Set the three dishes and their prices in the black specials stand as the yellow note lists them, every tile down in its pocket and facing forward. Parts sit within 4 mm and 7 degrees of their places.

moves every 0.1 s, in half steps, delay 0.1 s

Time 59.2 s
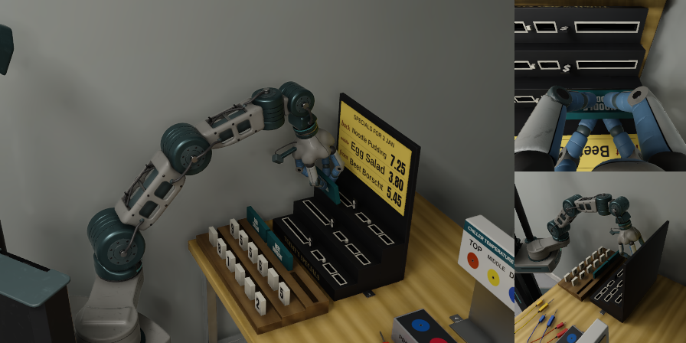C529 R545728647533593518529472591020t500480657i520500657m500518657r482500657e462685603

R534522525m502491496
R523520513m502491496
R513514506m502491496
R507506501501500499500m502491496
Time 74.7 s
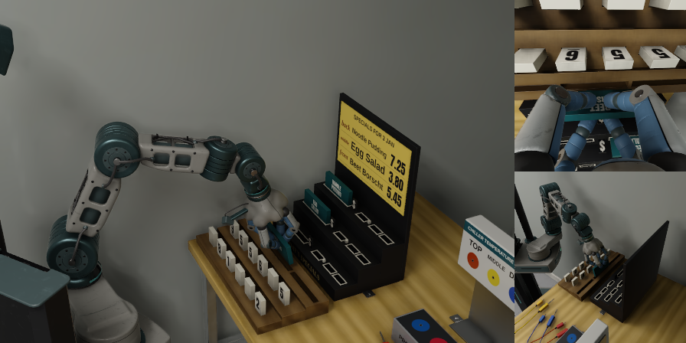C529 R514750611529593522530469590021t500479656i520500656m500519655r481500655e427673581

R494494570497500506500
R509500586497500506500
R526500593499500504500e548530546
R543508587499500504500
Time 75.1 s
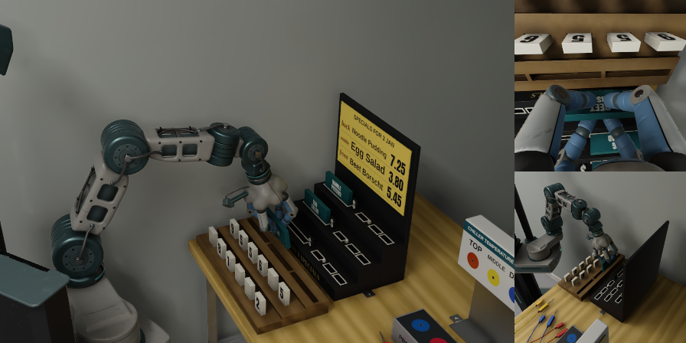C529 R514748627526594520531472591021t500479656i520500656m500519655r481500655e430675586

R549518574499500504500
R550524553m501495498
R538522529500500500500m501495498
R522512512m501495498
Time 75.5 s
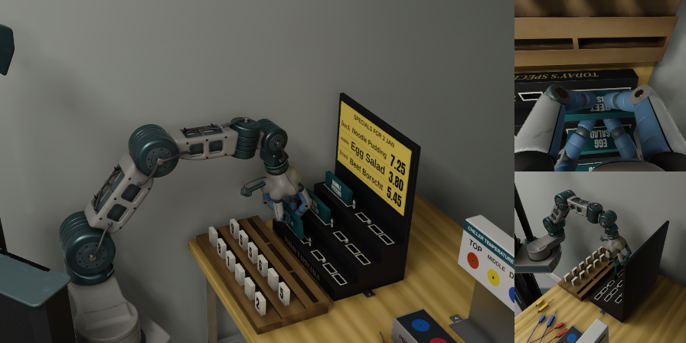C529 R524752641523595519532474591021t500479656i520500656m500519655r481500655e443682596

R509504502m501495498
Rm501495498r506500497
Rm501495498
Rm501495498
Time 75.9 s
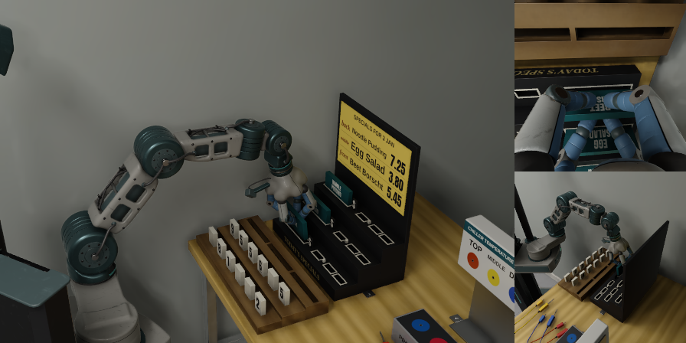C529 R525752641523595519532474591021t500479656i520500656m500519655r481500655e446684597

Rm501495498
R503502500496498507500m501495498r505499498
R504504501494498513500i492499496m501495498
R506508500m501495498
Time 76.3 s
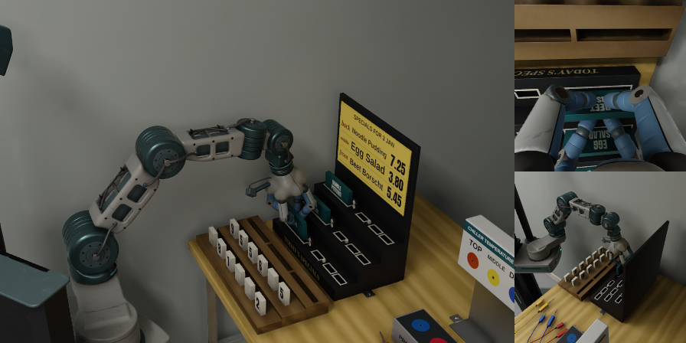C529 R525753641520596518532476592021t500479656i520500656m500519655r481500655e447684598

R503510500i492499496m501495498r505499498
R499510499i492499496m501495498
R500512500i492499496m501495498
R500512500i492499496m501495498
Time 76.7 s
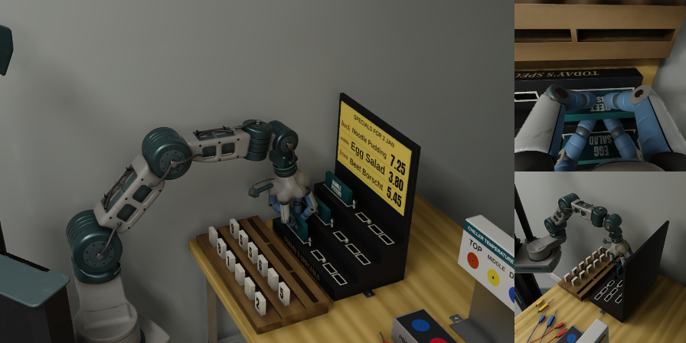C529 R526755641518597517533478592021t500479656i520500655m500519655r481500655e450685599

R500512500501500499500i492499496m501495498
R500512500i492499496m501495498r505499497
R500512500i492499496m501495498r506499497
Ri492499496m501495498r506499497
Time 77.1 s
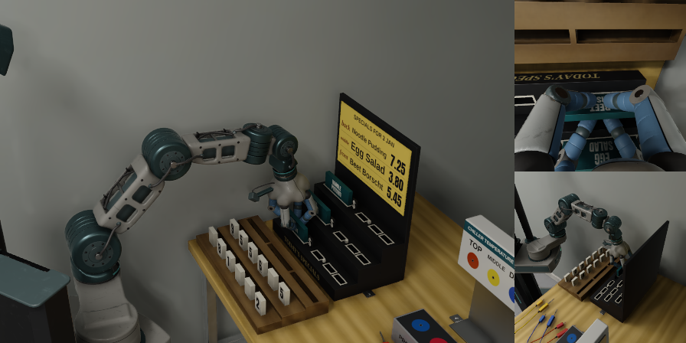C529 R526757641518597517533478592021t500480656i520500655m500519655r481500655e450686599

Ri492499496m501495498r505499498
Ri492499496m501495498r505499498
Ri492499496m502495498r505499498
Ri492499496m502495498
Rt500502499i496500498m501497499r503500499
R500498500t500501500i499500500m500499500r501500500
Rt500498500i502500500m500502500r498500500
R501498501t500498500i502500500m500502500r498500500
Rt500498500m500502500
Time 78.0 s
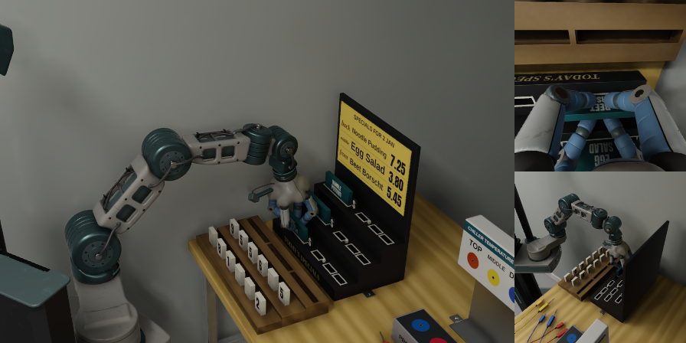C529 R526758641518597517533478592022t500479656i521500656m500520655r480500655e450686599

Rr499500500
hold
R500498500
R500494500
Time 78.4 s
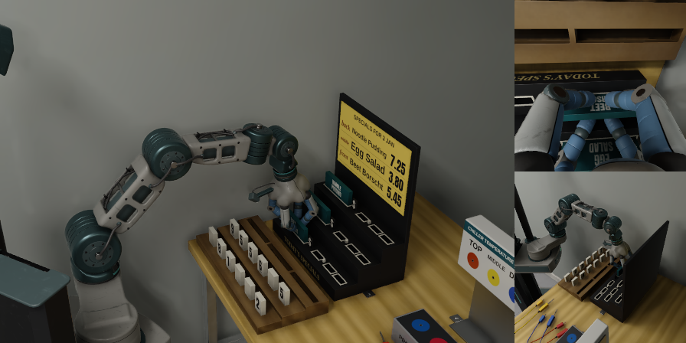C529 R526758642518597517533478592026t500477656i522500656m500522655r478500655e450686599

R500486500
R499472499500500497500
R494458497
R481454491r499500500
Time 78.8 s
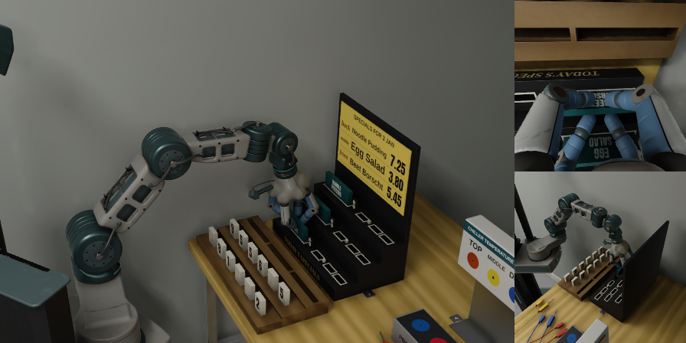C529 R526754641519597517533477592026t500477656i522500656m500522655r478500655e449685599

R468460482500500497500t500498501i503500501m500502501r497500501
R444472469t500497501i504500501m500504501r496500501
R427484459500500497500t500497501m500504502r496500502
R415498454i503500501m500503501
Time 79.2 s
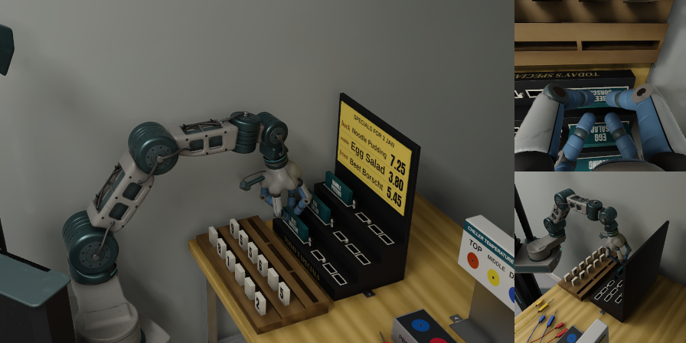C529 R519746638521596517532477592029t500475657i524500656m500524656r476500656e441680595

R410506451t500498501m500502501r498500501
R410510454499500499500e414480455
R418512459
R440510471
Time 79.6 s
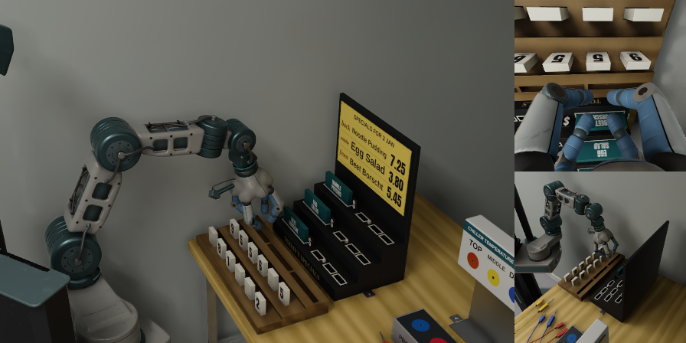C529 R501747628522596518532476592035t500473658i527500657m500526657r473500657e422673586

R465506482m500501500
R484504491
hold
hold
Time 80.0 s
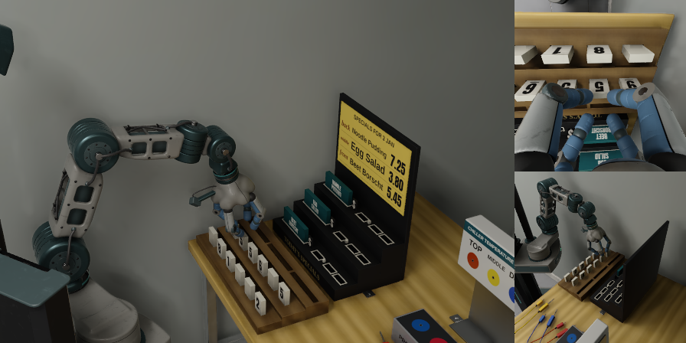C529 R492748624523596517532476592035t500473658i527500657m500527657r473500657e414671581

hold
hold
R499510501
R499522501
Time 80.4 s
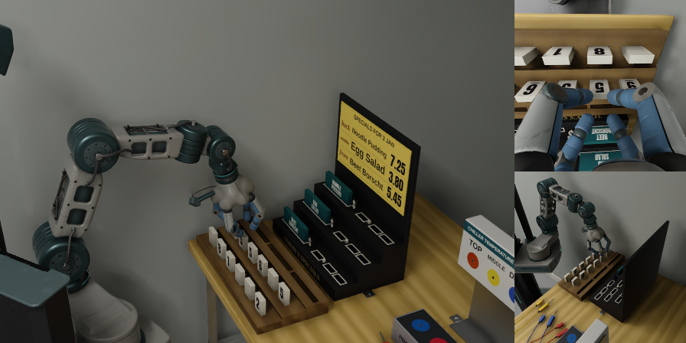C529 R492748623522596517532476592036t500473658i527500657m500527657r473500657e414671581

R499532501
R500534500
R500532500499500499500
R500526500t500506500i495500501m500495500r505500500
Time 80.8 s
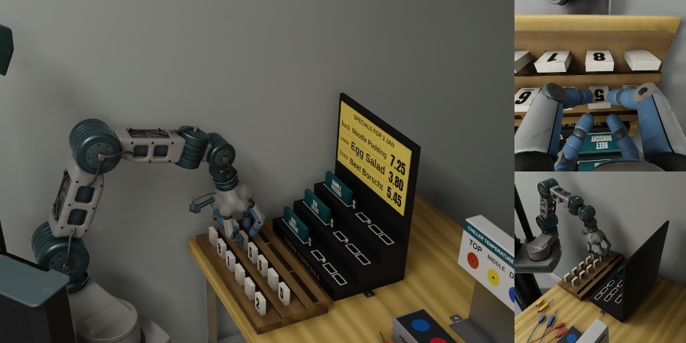C529 R492754624522596517532476592036t500473658i527500657m500527657r473500657e415672582

R499518499i490500501m500490500
R500508500t500506500i495500500r505500500
R500502500t500506500i494500500m500495500r505500500
Rt500503500i499500500m500501500r505500500
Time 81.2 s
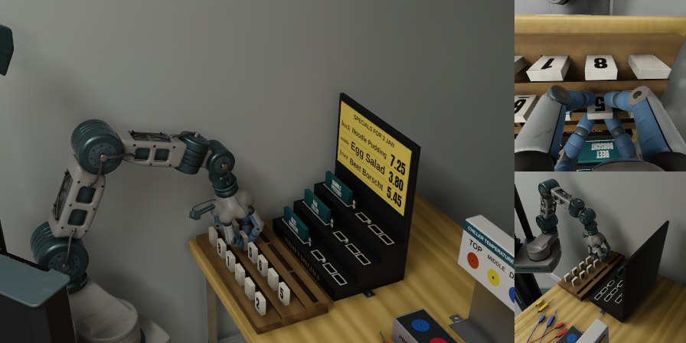C529 R492758624523596516531477592025t500478658i521500658m500522658r477500658e416673582

Rt500502498i496500498m500496498r503500498
Rt500505497i491500495m500490495r507500496
Rt500508496i487500493m500485493r511500494
Ri487500494r511500495
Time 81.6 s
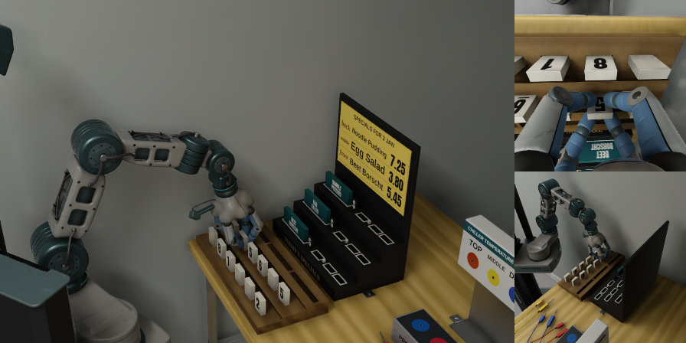C529 R491758624523596516531477592021t500480657i520500658m500520657r479500657e416673582

hold
hold
hold
R503498500
hold
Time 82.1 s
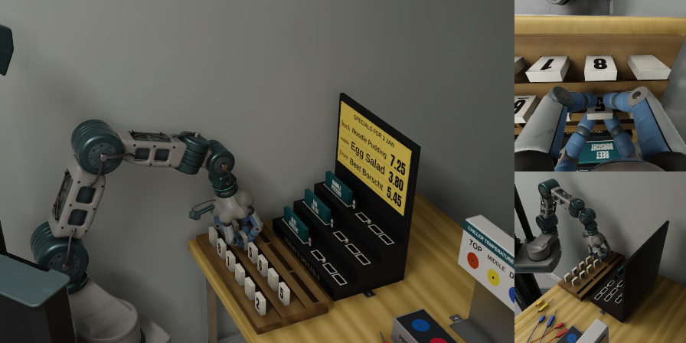C529 R491758624523596516532477592019t500481657i519500657m500519657r480500657e416673582

hold
hold
R501488501
R503474500
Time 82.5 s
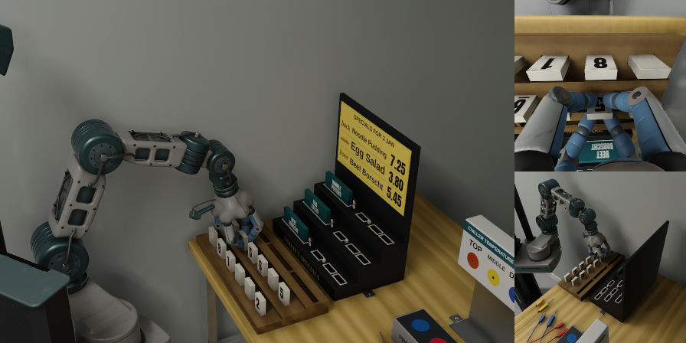C529 R492758624523596516532477592019t500481657i519500657m500519657r480500657e416673582

R511450499
R521430497
R538408491
R552400487
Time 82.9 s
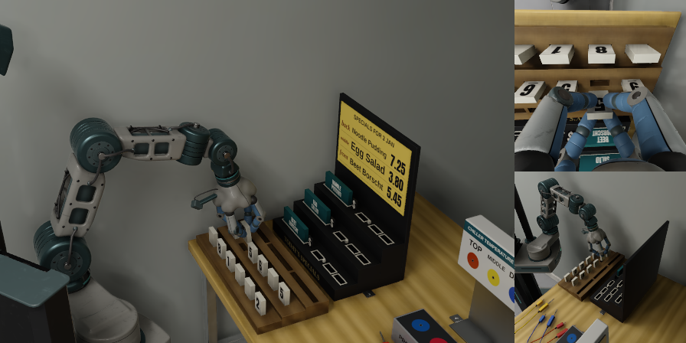C529 R494749623523596516532477592019t500481657i519500657m500519657r481500657e415671582

R571408481499500499500
R588428474
R605456470497500497500
R617478465496502496500e598530513
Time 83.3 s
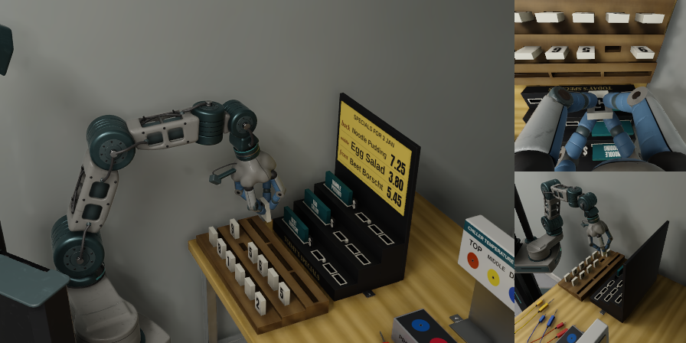C529 R508730620524596516531477592019t500481657i519500657m500519657r481500657e425671585

R623494465497502495500
R624500463498500493500
R626502465501500493500
R624504466501500493500i488501494m501488495r509501496
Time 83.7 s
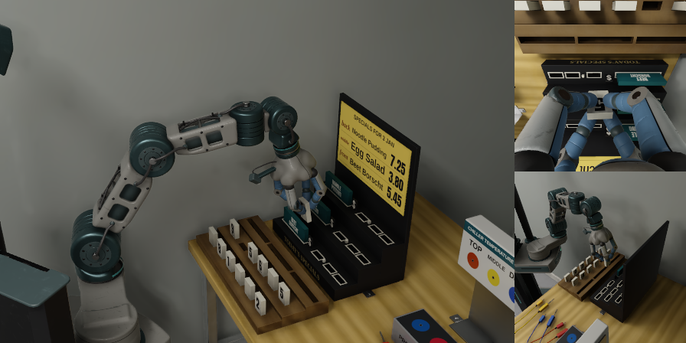C529 R533727612527595513531479593019t500481657i519500657m500519657r481500657e447677587

R621506466503500494500
R617508468505500494500
R606514472507500495500
R589516478508498497500
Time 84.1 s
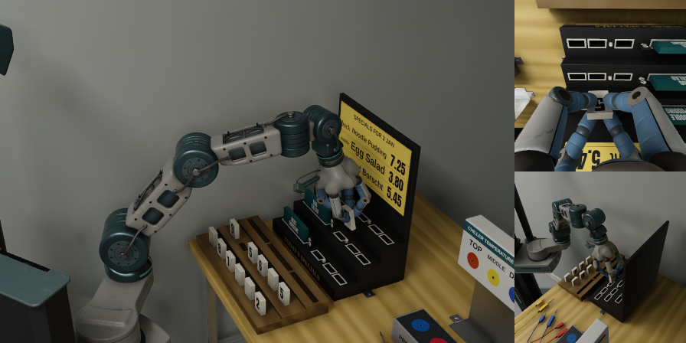C529 R558728606530594514530477592019t500481657i519500657m500519657r481500657e471682584

R571516486510498498500
R556514488
R536510492506500500500i488501494m501488494r509501495
R520506499506498500500i488501494m501488494r509501495
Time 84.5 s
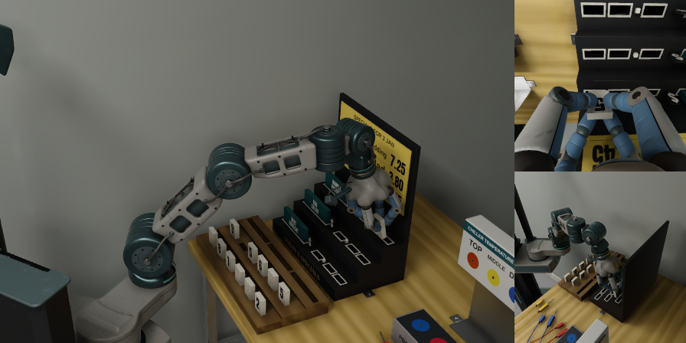C529 R574731601531593518530472591019t500481657i519500657m500519657r481500657e487685577

R508504500i487501494m501488495r509501496
R503502500i487501494m501489495r509501496
Ri487501494m502489495r509501496
Ri487501494m502488495r509501496
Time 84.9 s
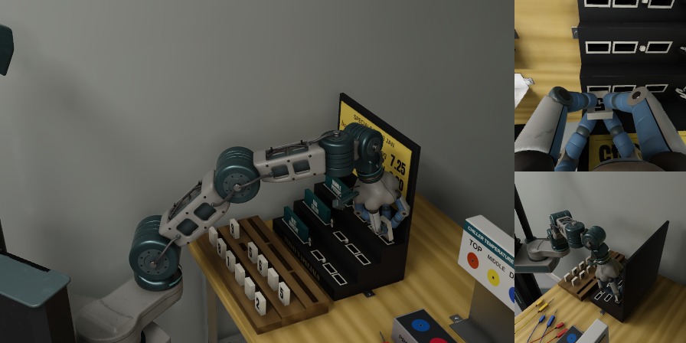C529 R577732601531593521529470591019t500481657i519500657m500519657r481500656e491685575

Ri487501494m502488495r509501496
R499500501500502500500t500506497i489501495m502490496r507501497
R499504501499502504500i490501496m502491496r506501498
R499508501499502504500t500505498i491501496m502492496r505501498
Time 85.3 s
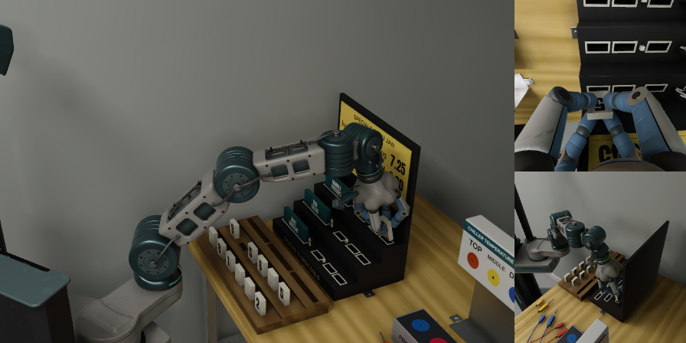C529 R577732601531593521529470591019t500481657i519500657m500519657r481500656e490685575

R501512499t500504498i492501496m502493496r504501498
R501510501501500499500i492501496m502493497r504501498
R503508505503500494500i492501496m501493497
R506510503504502490500t500503499i493501497m501494498r503501499
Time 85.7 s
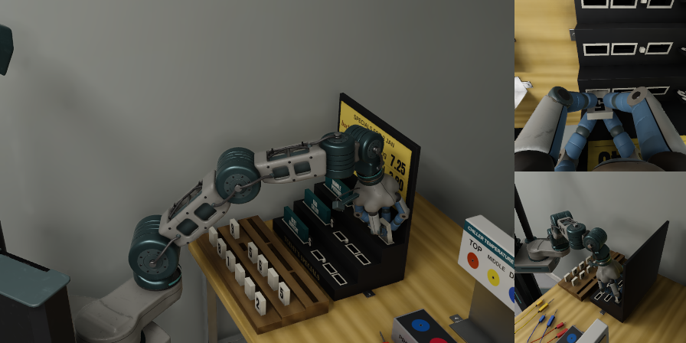C529 R577734602530593520530471591019t500481657i519500657m500519657r480500656e491686576

R503510503504502490500i493501497m501494498r504501499
R504510501504500493500i493501497m501493497r504501499
R506512500501500496500i493501497m501493497r504501498
R504512501i493501497m501493497r504501498
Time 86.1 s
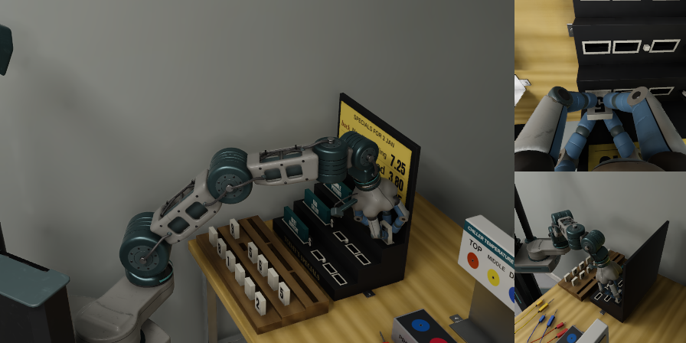C529 R578736602535591523529466590020t500481657i519500657m500520658r479500657e487687577

R503508503i493501497m501493497r504501498
R503506503501500499500i494501497m501493497r505501498
Ri494501498m501493497r505501498
Ri494501498m501493497r505501498
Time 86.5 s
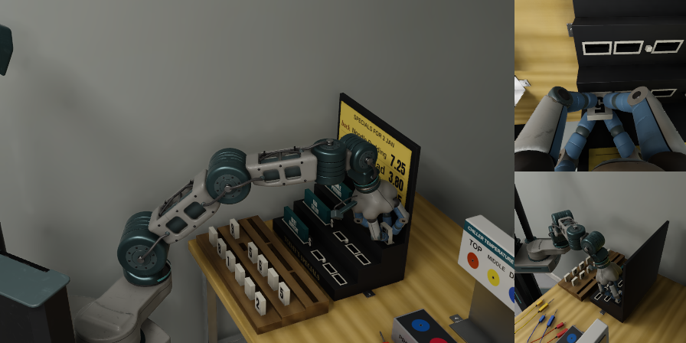C529 R578737602536591522529466590020t500481657i519500657m500520658r479500657e486688578

Ri494501498m501493497r505501498
R503502503501500499500t500501500i496501499m501496498r503501499e500508500
R501500501503500494500t500501500i499500500m500499500r501500500
R501500501504500493500t500498500i502500500m500502500r498500500
R501500501503500494500t500496500i504500500m500504500r496500500
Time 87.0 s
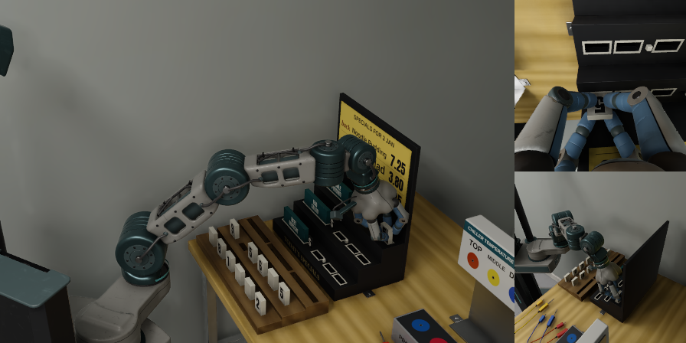C529 R578737602538590523528465589022t500480657i520500657m500521658r478500658e485688578

Rt500493500i507500500m500507499r493500499
Rt500492500i508500500m500507499r494500499
Rt500495500m500504499r497500500
Rt500499500i502500500m500501499
